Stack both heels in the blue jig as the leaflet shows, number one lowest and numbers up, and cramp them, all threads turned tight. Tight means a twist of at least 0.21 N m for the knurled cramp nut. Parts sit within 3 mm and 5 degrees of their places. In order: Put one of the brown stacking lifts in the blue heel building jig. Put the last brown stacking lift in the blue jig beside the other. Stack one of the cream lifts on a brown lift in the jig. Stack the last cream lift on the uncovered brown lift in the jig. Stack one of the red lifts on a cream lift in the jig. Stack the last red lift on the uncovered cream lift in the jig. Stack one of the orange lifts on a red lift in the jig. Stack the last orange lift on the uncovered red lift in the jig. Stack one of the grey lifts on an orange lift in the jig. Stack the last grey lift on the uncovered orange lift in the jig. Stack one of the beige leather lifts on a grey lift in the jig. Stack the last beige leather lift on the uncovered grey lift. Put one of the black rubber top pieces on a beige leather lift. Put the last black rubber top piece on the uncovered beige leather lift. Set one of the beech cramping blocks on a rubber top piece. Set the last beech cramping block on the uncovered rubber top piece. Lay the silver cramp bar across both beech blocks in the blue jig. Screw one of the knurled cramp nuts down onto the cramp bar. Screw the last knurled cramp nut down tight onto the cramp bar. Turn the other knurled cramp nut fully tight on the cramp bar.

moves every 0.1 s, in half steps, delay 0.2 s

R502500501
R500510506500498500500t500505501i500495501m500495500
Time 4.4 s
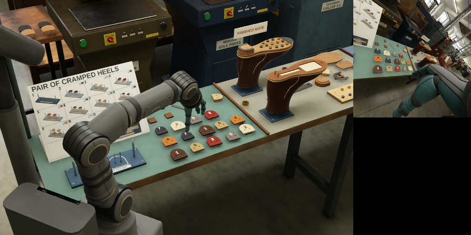C535 R508703530500600500543500590080t513490603i518589604m503590605e443663452

R498528514500494500500
R493554525500486500500i500495501m500495500
R490580537500480500500t500505500i500496500m500495500
R488602546500474500500t500505501i500497501m500499500
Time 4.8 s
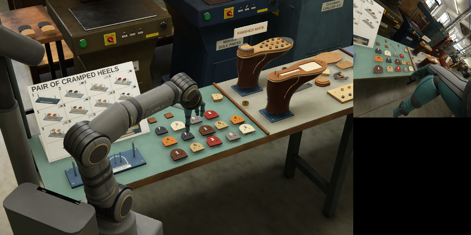C535 R508708532500600500539500592077t513494604i518584605m503585605e444662453

R486614554500472500500t500517501i500490501m500495500
R485620556500470500500t500504501i500498500m500498500
R485622556500470500500t500513500i500492500m500495500
R485620558500468500500t500492499i500504499m500501500
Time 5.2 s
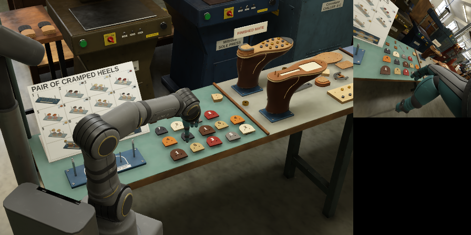C535 R505727541500600500523500597060t513506606i518576606m503581605e450661460

R484618562500466500500i500504499m500501500
R482602570502464499500
R479580579502458499500t500496499
R478566585502456501500
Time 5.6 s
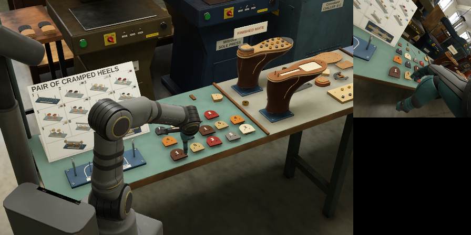C535 R502748552500600499503501600068t513499605i518580605m503581605e456662479

R475564587502454501500
R476566585502454501500
R476566583502454501500
R479560571502462501500
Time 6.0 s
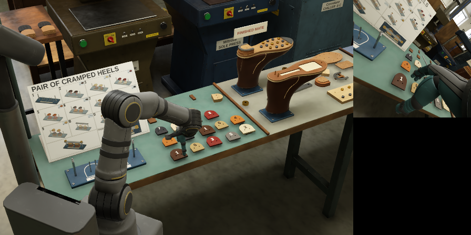C535 R498760567500600499475501597070t513498604i518580605m503581605e460669498

R483552556502470501500
R488538536502480501500
R495526519
R500514508
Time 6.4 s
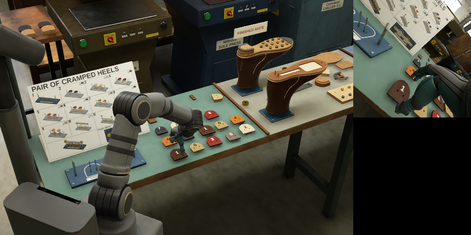C535 R494770578500600499456501590070t513498604i518580605m503581605e465678509

hold
hold
hold
R502514499t500502500i500499500
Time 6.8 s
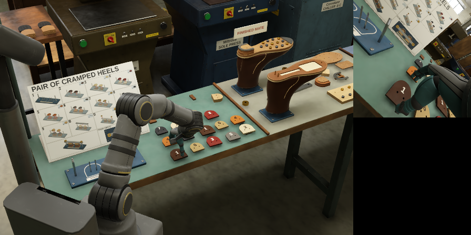C535 R494772579500600500455500589070t513498604i518580605m503581605e466679510

R503530497t500506501i500496501m500498500
R503538497501500502500t500501500i500498500
R503532497
R502520499
Ri500501500
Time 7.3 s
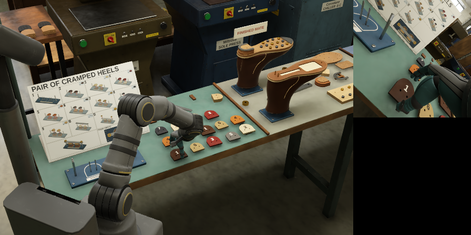C535 R495776578500600500455500589064t513501605i518578606m503579605e468681512

R500502500
hold
hold
R500500500t500506500i500495500m500495500
hold
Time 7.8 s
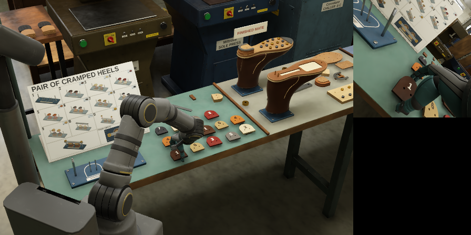C535 R495778578499600500455499589066t513500604i518579605m503579605e468682512

R500502500t500506500i500495500m500495500
R500500500t500501500i500499500m500499500
R500492500t500509500i500495500m500497500
R498480499500502500500t501520499i500488500m500494500
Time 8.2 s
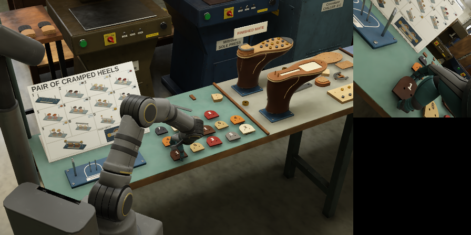C535 R495779578499600500455499589057t513505604i518574605m504574605e468682513

R491462504500504500500t502529496i499481499m500491499
R481444509500508500500t502526496
R462428517498514499500t502524496i499482498m500491498
R446418523498520499500t501522497i500484499
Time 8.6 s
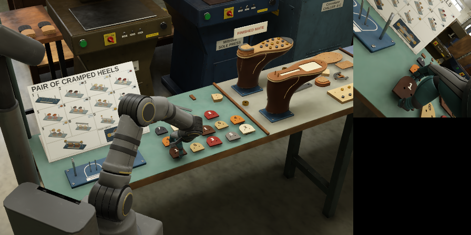C535 R493773579499600501457499590052t513508605i518573606m503573605e466679510

R430416529500524500500t501520497i500486499m500493499
R422420535500528500500t501518498i500488499m501494500
R413432539500530500500t501516498i499489499m501495499
R404448543500532500500t501514499i499490500m501495500
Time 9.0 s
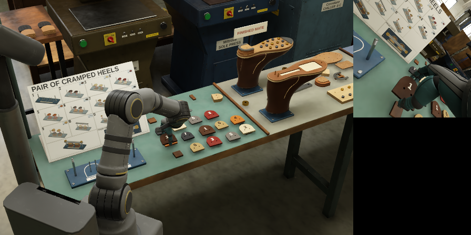C535 R482759584500600500470500595053t513507605i518573606m503572605e457671503

R404464543500534500500t501513499i499491500m500496500e440490486
R411478541502532501500t501512499i500492500e441498495
R427490533502526501500t501513499i500491499
R446496523500520500500t501514499i500490499m500495499
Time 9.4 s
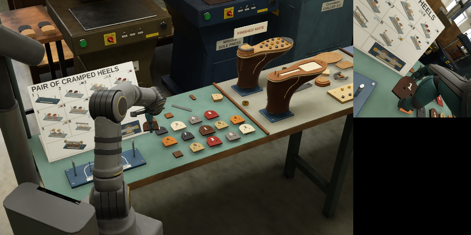C535 R465751591500600500490500599053t513507605i518573606m503573606e446669500

R469498515500512500500
Rt500513499i499491500
Rt500512499i499492500m500496499
Rt500511500i499493500m500497500
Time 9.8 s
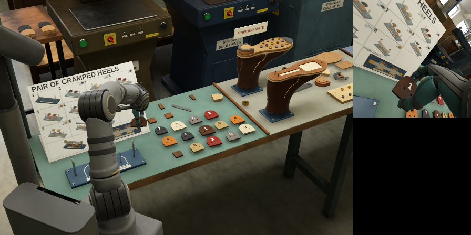C535 R458751595500600500499500600053t513507605i518573605m503572605e441670501

Rt500510500
hold
Rt501514499i500491500m501496500
R502500499t501518498i500488499m501494499
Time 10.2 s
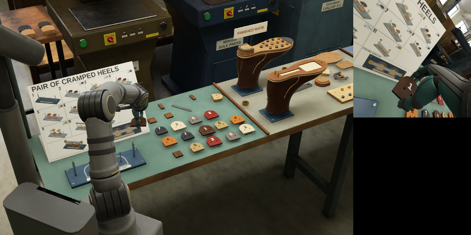C535 R458751595500600500499500600054t512506605i518573605m503573605e441670501

Rt501519498
R504500499t501518498m500494499
Rt501516498i499489499m500495499
Rt501515499i499490500
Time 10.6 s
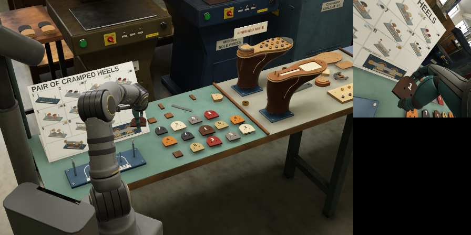C535 R458751595500600500499500600053t512507605i518573605m504572605e441670501

Rt501513499i499491500m500496500
Rt501512499i499492500m500497500
Rt501511499i499493500 B500498502
B502492509
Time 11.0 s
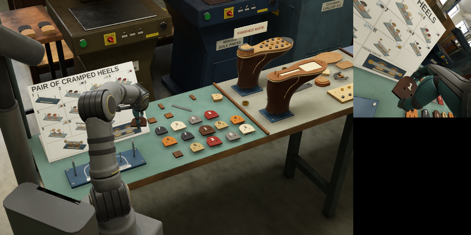C535 R458751595500600500499500600053t513507605i518573605m503573605e441670501

R502498499i500492500 B504484518
B506475528
B508466538
B510459546
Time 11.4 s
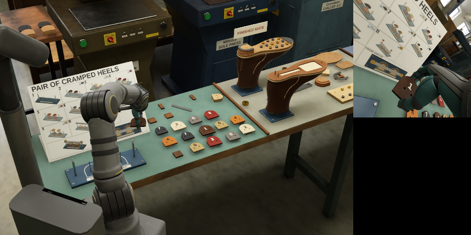C535 R457751594500600500494500600053t513507604i518573605m503573605e446670499

B512452554
Rt500510500i499493500 B514446561
B516441566
B518438570
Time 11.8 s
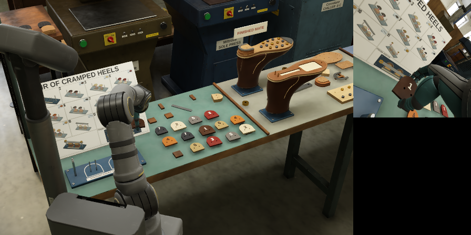C535 R455751591500600500478500598053t513507604i518573605m503573605e459670496

Rt501512500i500492500 B519435574
Rt501514499i500491500m500496499 B519433577
Rt501515499i500490500 B519432577
Rt501516498i500489499m500495499 B519433576
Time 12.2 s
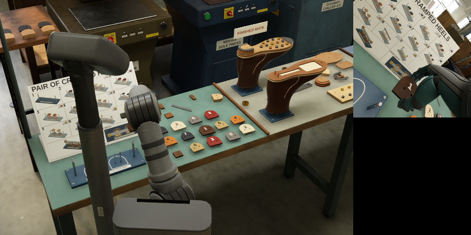C535 R454751587500600500457500590053t513507605i518573605m503573605e478670495

B518435574
B517438571
Rt501514499i499491500 B516441567
Rt500511499i499493500m501497500 B515446561
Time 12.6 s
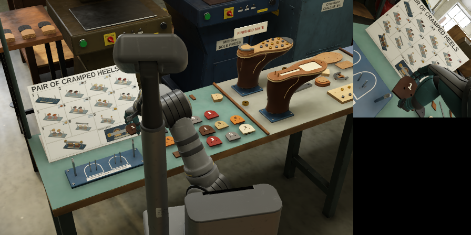C535 R453751583500600500438500578053t513507604i518573605m503573605e497670498

Rt500509500i499494500 B513452554
Rt500508500i500494500m501498500 B510459547
B508466538
Rt501510500i500493500m500497500 B506474529
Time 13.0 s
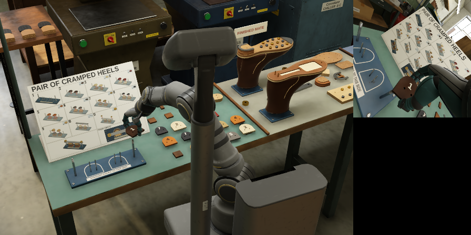C535 R454751580500600500426500567054t512506604i518573605m504573605e511670504

Rt501513499i499492500m500496500 B504483519
Rt501514499i499491500 B502492509
hold
Rt501513499
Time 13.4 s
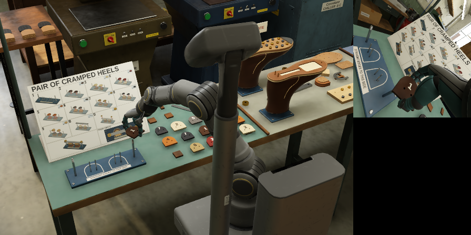C535 R454751579500600500422500562053t513507604i518573605m504573605e516670506

Rt501512499
hold
hold
R486498492500504500500t501511500i499492500
R469498484500510500500
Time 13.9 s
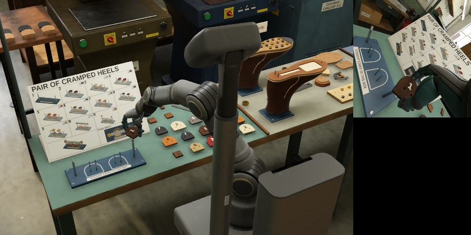C535 R454751579500600500422500562053t513507604i518573605m504573605e516670506

R442498468500520500500
R424500459500526500500t501513499i500491500
R406500448500532500500t501516498i500489499m500495499
R397500444500536500500t501518498
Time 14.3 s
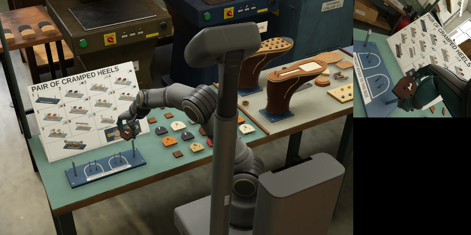C535 R445751574500600500428500570053t513506605i517573605m504573605e510672501

R392502440502538501500t501517498
R394510441502536501500t501515499i499491500e421586432
R407528446502532501500t500512499i499492500m500496500
R424546457501526502500t500510500i500493500m500497500
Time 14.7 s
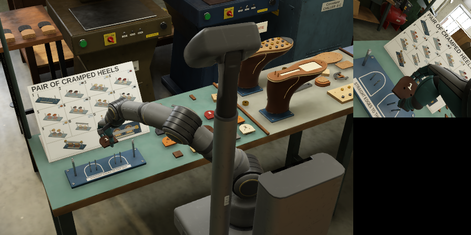C535 R426751564501600500446501584053t513507604i518573605m503572605e496684489

R455556474499516502500t500509500i500494500
R480552489i500493500
R496538499t500512499i499492500
R499522502t501515499i499490500m501495500
